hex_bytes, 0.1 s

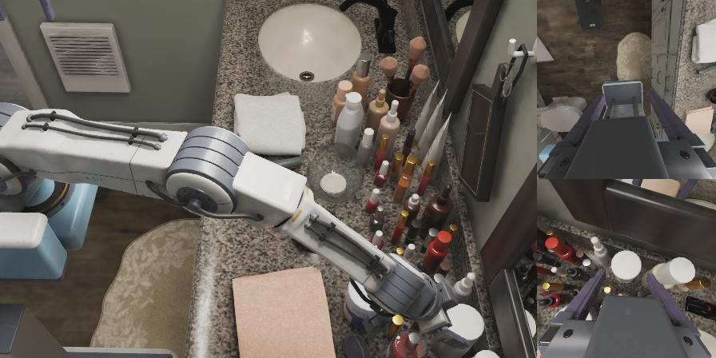R 308 878 358, 57 82 13, 22 0 -98, 76. L -452 626 849, 0 100 0, 100 0 -2, 80. Camera 1026, 0 80 60, 100 0 0

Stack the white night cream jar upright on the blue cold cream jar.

7F98008768008008000CD800800800800800800000
